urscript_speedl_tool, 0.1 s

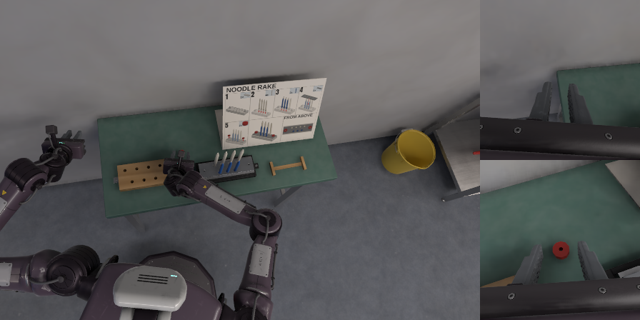R -36 1278 470, 3 64 77, 100 1 -5, 46. L -384 1094 454, -1 64 77, 100 0 1, 21. Base. Camera 1334, 15 93 34, 99 -16 0

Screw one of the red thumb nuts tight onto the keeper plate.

speedl(in_tool([-0.032, 0.008, 0.103, 0.00, 0.00, 0.00]), a=5) # right
rq_move(158) # right
speedl(in_tool([0.000, 0.000, 0.000, 0.00, 0.00, 0.00]), a=5) # left
rq_move(207) # left
set_base([0.000, 0.000, 0.00])
